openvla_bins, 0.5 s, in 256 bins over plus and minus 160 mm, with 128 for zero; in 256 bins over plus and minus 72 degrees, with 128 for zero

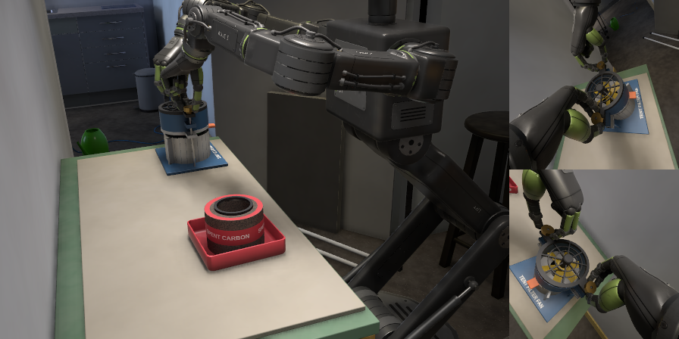R -204 -203 1358, 6 92 39, -76 29 -58, 17, tips 13 31 124, 24 64 125, 6 62 125, -10 41 58, -21 40 52. L -152 -148 1214, 5 92 38, 72 23 -66, 19, tips 18 -30 124, 23 -64 125, 6 -63 124, -10 -40 59, -21 -40 53. Base. Camera 486, -4 -92 -38

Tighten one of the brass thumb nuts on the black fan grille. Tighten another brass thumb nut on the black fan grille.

128 128 128 133 216 165 7 128 125 129 128 129 128 128 129 129 128 128 128 128 129 127 128 128 128 132 215 165 9 128 131 129 128 127 128 128 128 128 128 127 127 128 127 127 128 128 128
